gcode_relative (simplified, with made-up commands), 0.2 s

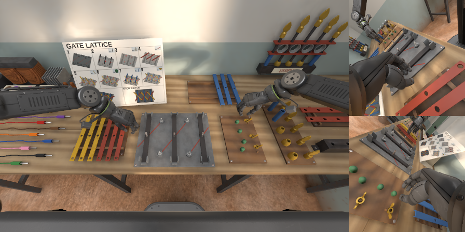R 500 -304 83, 0 0 -100, 18 98 0, 16, tips 13 25 104, 20 54 106, 5 54 105, -8 34 55, -18 33 50. L 426 185 65, 0 0 -100, 9 100 0, 16, tips 13 -25 104, 21 -54 106, 6 -54 105, -8 -34 55, -18 -33 50. Base. Head 0 55. Camera 126 -1 596, 57 0 -82, 0 -100 0

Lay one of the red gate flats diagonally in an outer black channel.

T1 G91 G1 X-0.1 Y0.3 Z0.2 A0.0 B0.0 C0.0 S16.0
T2 G91 G1 X0.4 Y19.3 Z-9.1 A-0.6 B0.0 C3.0 S20.5
